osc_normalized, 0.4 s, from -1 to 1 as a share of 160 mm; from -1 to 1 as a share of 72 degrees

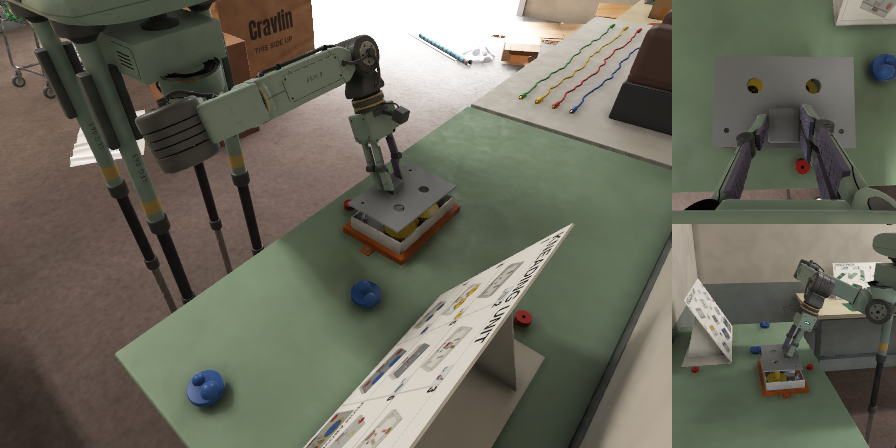R 645 162 109, 41 -2 -91, -4 -100 0, 39. Base. Camera 1060 -445 622, -52 54 -66, 74 67 -3

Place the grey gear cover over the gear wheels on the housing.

[-0.010, 0.036, -0.055, -0.001, 0.006, 0.019, 0.49, 0.000, 0.000, 0.000]
